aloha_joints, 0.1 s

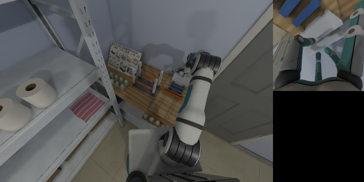R joints 27 59 67 -5 36 13, 725 -349 184, 24 -18 -95, 77 -57 31, 40, tips 0 -28 146, 111 -36 131, 16 22 146, -17 22 146, -112 -36 130. Torso joints 857. Base. Camera 15 180 952, 57 -3 -82, -6 -100 0
[0.466, 1.032, 1.167, -0.089, 0.636, 0.234, 0.25, 0.000, -0.028, 0.146, 0.111, -0.036, 0.131, 0.016, 0.022, 0.146, -0.017, 0.022, 0.146, -0.112, -0.036, 0.130, 0.857, 0.000, 0.000, 0.000]

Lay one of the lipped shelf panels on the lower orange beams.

[0.464, 1.039, 1.165, -0.090, 0.631, 0.237, 0.25, 0.000, -0.028, 0.146, 0.114, -0.037, 0.128, 0.016, 0.022, 0.146, -0.017, 0.022, 0.146, -0.114, -0.037, 0.128, 0.857, 0.000, 0.000, 0.000]
